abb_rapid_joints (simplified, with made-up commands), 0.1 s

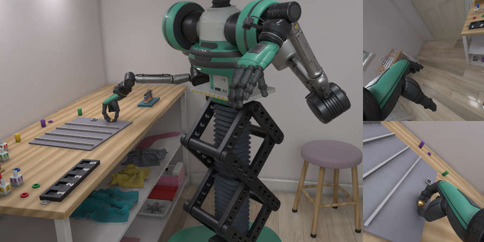R joints -34 12 46 116 17 -60 29, 205 -577 24, 0 0 -100, 53 -85 0, 19, tips 15 31 124, 24 64 125, 6 64 125, -10 40 65, -21 39 59. L joints -4 44 50 138 65 -109 9, 321 404 333, 0 0 -100, -100 0 0, 96, tips 15 12 123, 21 -106 124, 4 -106 125, -13 -107 122, -28 -104 102. Torso joints 299. Base. Camera 1012 1027 576, -58 -75 -31, -79 62 -4
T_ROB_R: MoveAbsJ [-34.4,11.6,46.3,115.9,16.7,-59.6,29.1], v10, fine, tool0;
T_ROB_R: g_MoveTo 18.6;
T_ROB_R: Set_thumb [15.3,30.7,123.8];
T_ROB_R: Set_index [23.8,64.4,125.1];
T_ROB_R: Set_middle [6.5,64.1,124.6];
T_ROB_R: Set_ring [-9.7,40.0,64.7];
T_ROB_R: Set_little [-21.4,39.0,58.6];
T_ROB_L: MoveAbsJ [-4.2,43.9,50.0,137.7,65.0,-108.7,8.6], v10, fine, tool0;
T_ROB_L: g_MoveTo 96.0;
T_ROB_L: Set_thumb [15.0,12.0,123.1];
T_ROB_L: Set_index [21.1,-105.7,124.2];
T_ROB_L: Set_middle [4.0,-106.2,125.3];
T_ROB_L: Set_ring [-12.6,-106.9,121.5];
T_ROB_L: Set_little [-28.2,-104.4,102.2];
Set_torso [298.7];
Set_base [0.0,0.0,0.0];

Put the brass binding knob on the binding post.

T_ROB_R: g_MoveTo 2.9;
T_ROB_R: Set_thumb [16.0,40.5,121.3];
T_ROB_R: Set_index [22.7,59.7,124.4];
T_ROB_R: Set_middle [6.5,60.4,123.7];
T_ROB_R: Set_ring [-9.7,40.0,61.7];
T_ROB_R: Set_little [-20.4,40.0,55.6];
Set_base [0.2,0.0,0.0];
